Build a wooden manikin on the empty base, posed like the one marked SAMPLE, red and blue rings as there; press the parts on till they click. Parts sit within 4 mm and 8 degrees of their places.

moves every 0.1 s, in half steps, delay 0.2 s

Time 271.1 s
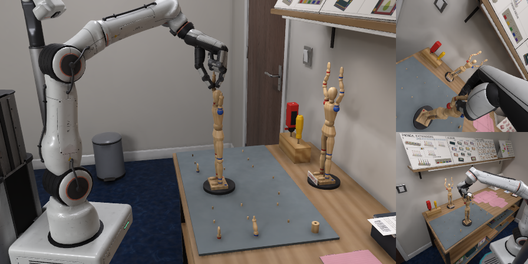C521 R511577574508597476599494511000t521554674i524578675m510565588r486560580l468559573e404545509

R500436498t501500500i500499500m500499502r500500501l501499501
R498438498t499495501i499506502m500498507r500499502l501497504
R498448502494502498500t499493502i499508503m499499506r500497509l502497505
R498460508490502496500t499493502i499507502m499499510r500498506l501499507
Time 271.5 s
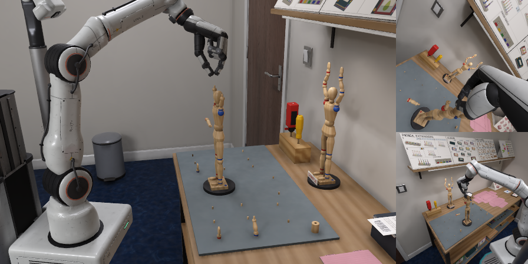C521 R511565574509597477599494511000t522555674i524577675m510564590r486560581l469558573e407546512

R498480512490502498500t500495501i499504501m499500506l501499505
R498498508492502498500m500501505r500500503l501499503
R500510504494500500500i499501500m500500503l500500503
R500512500i500501500m500500503r500500503l500500503
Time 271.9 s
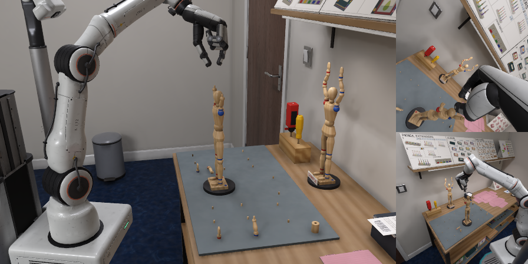C521 R511559576510595471599493510006t521547676i522586678m509562600r486558588l470555581e412547518

R500508498500500500500i500501500m500500503r500500503
R498502496m500500503r500500503
hold
hold
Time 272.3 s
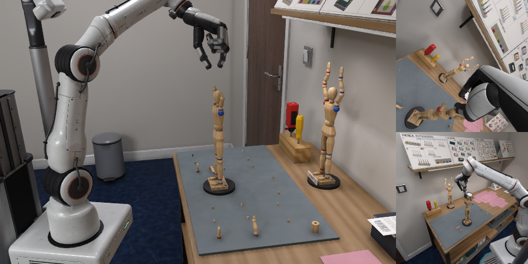C521 R512561577510595469599493510007t521546676i522587678m509562604r486558592l470555584e412547519

hold
hold
hold
hold
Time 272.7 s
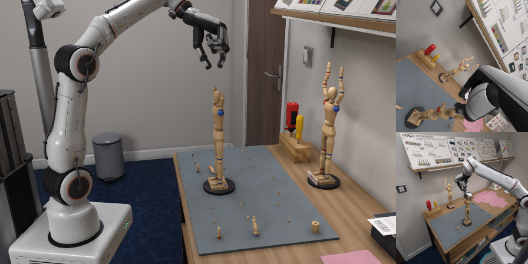C521 R511561577510595469599493510007t521546676i522587678m509562605r486558593l470555584e411547518

hold
R508502492502500500500
R518506484504500500500
R532516472504500500500
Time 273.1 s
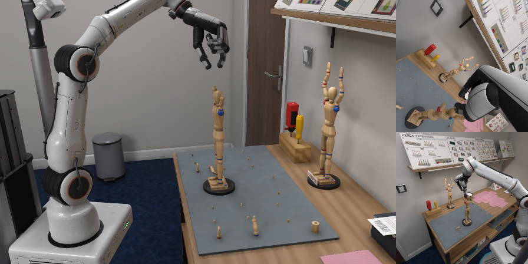C521 R512561577510595469599493510007t521546676i522587678m509562605r486558593l470555584e411547518

R542528462506500500500
R550540450508500500500
R553548438508500500500
R553556432508500500500
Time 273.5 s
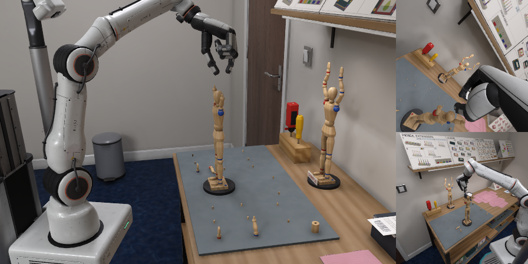C521 R520566570509596473599493510007t521546676i522587678m509562605r486558593l470555584e411547516

R551560428510502500500
R547560426512502500500
R543562424512500498500
R535564422512500498500
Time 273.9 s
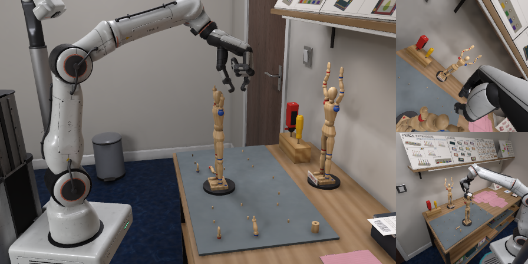C521 R531579556507597479599495509007t521546676i522587678m509562605r486558593l470555584e410546510

R531564418512502498500
R527564418512502498500
R521566418510500500500
R515568416510502500500
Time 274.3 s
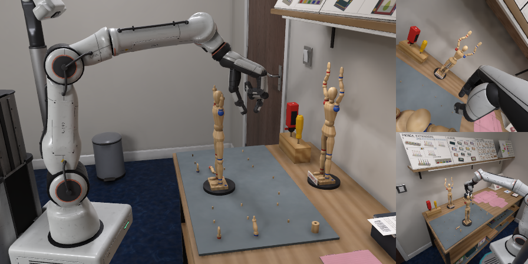C521 R540593540506599488600495508007t521546676i522587678m509562605r486558593l470555584e407545506

R511568416512502498500
R507568414512502498500
R503568414512502500500
R499570416510502500500
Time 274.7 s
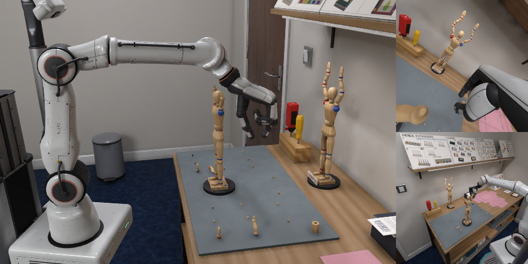C521 R544609522506600497600495508007t521546676i522587678m509562605r486558593l470555584e405545503

R495572418508502500500
R489572420508500500500
R485574422508500500500
R483570428508502500500
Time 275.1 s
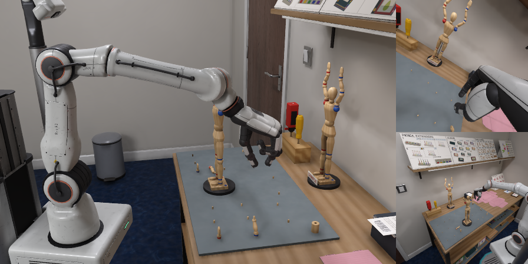C521 R543625505505600505600495507007t521546676i522587678m509562605r486558593l470555584e405545502

R481570434506502500500
R482564446504502500500
R484556460504502500500
R490548474504500500500
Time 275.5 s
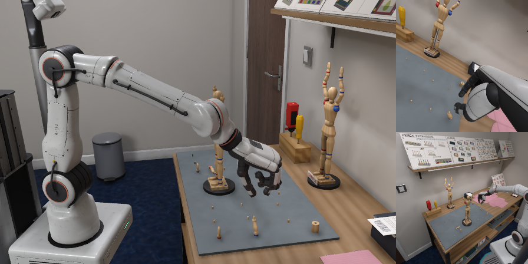C521 R540641490505599511600495506007t521546676i522587678m509562605r486558593l470555584e409545499

R492542484
R496530494
R496518498500502500500
R498510500
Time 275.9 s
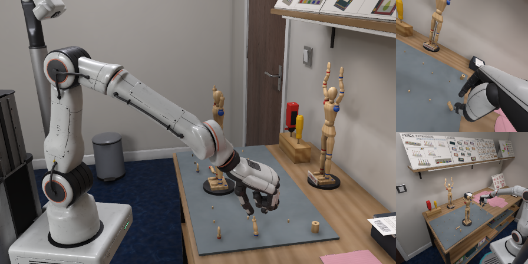C521 R538651485504599513600495506007t521546676i522587678m509562605r486558593l470555584e413546497

hold
hold
hold
hold
R498506500
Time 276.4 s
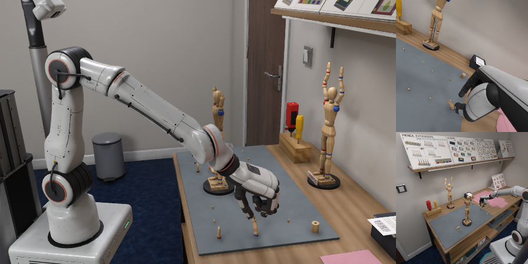C521 R538653485504599514600495505007t521546676i522587678m509562605r486558593l470555584e414546497

R498514500498498500500
R498526502
R498532502
R498538502
R498540502
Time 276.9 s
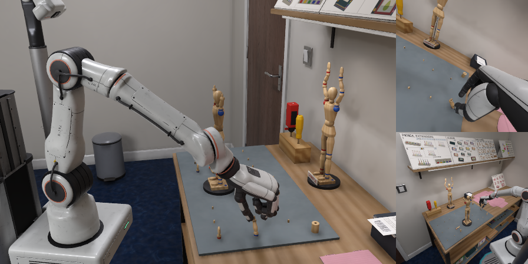C521 R538656485504599513600495506007t521546676i522587678m509562605r486558593l470555584e415547497

R498534500
R498524500
R498514498
R498506500
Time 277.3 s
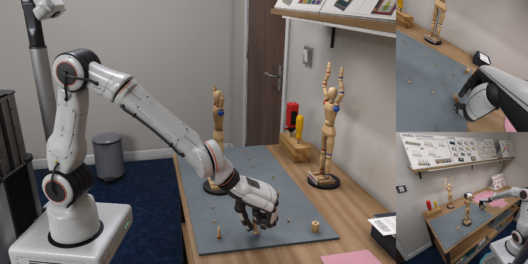C521 R538665486504599513600495506007t521546676i522587678m509562605r486558593l470555584e419548495

R498502500
hold
hold
Rt500501500i500498500
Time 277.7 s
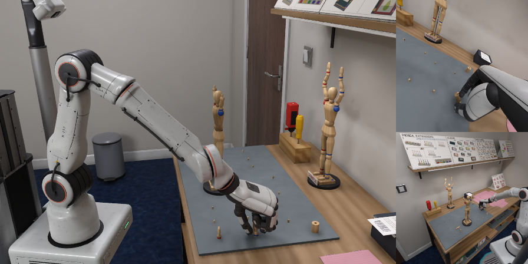C521 R538667486504599513600495506007t521546676i522587678m509562605r486558593l470555584e420548495

Rt500503500i500496500
Ri500495500
Rt500503500i500495500
Rt500503500i501495500
Ri501495500
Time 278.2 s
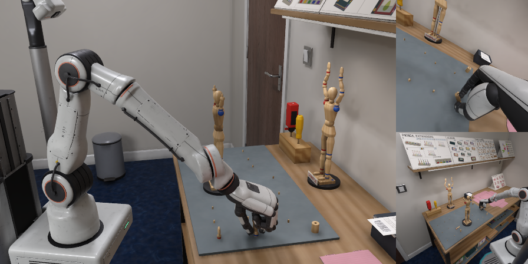C521 R538667485504599513600495506002t522549676i522583678m509562605r486558593l470555584e420548495

Rt500499501i500499500
Rt500502499i500496498m500500499r500500499
Rt501505498i501495498m500499495r500500496l501501497
R498498496510500502500t501507498i501495498l501501496
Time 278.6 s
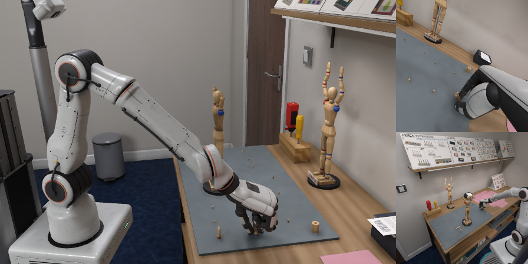C521 R538667485504599513600495506001t521549677i523580678m509562605r486558593l470555584e420548495

R500498492518500504500i501495499m500500495r500500496l501501496
R500494494514500502500m500500495r500500496l501501496
R500490498506500500500i501494498r500500496
R498484500t501506499i501493498m500500496r500501496l500501497
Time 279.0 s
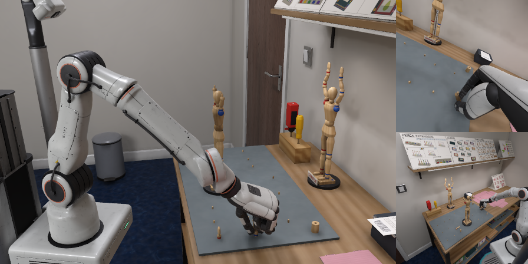C521 R538667485502598520600496506000t522551676i523579678m509562599r486558588l470556580e422549493

R498478500t501507498m500500496r499501496l500501497
R498474500m500500496r499501496l500501497
R498474500t501508498m500500496r499501497l500501497
R498480500i501493498m500501497r500502497l500501498
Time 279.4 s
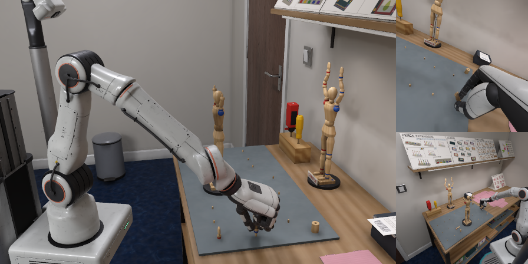C521 R538663485503598522600496506000t522551676i523579678m509562594r486558583l470558575e421548493

R498484500m500501497
Ri501492497m500502498r500502499l500501499
hold
hold
